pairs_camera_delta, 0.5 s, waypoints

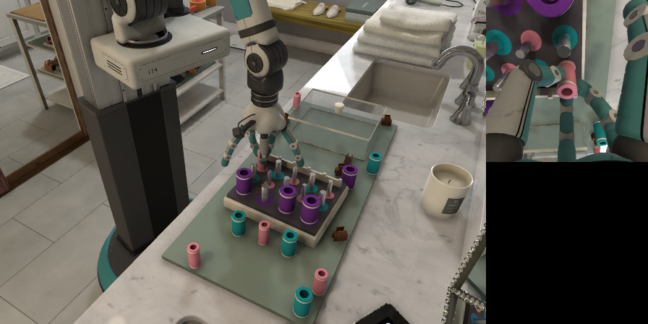R 48 -18 945, 0 78 62, 0 -62 78, 17, tips 0 -16 146, 90 -29 145, 10 13 146, -10 13 146, -89 -29 145. Base. Camera 672, 0 -78 -62

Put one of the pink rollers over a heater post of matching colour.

position x=+0 y=+0 z=+0 rotation rx=+0.0 ry=-1.0 rz=-0.6 grip=+2 thumb thumb_x=+0 thumb_y=-1 thumb_z=+0 index index_x=+1 index_y=-1 index_z=+0 middle middle_x=+0 middle_y=+1 middle_z=+0 ring ring_x=+0 ring_y=+1 ring_z=+0 little little_x=+0 little_y=+0 little_z=+0
